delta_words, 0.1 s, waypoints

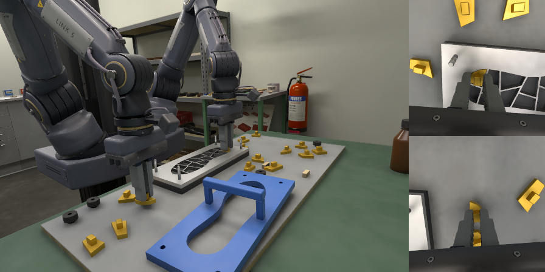R -130 223 443, 0 100 0, -52 0 -86, 9. L 52 213 695, 0 100 0, -63 0 -78, 17. Base. Camera 266, -2 25 97, 100 6 0

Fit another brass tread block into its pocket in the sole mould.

R right 10 up 41 away 19 ccw 13 close 9 L right 5 up 15 tipaway 0 B500500500
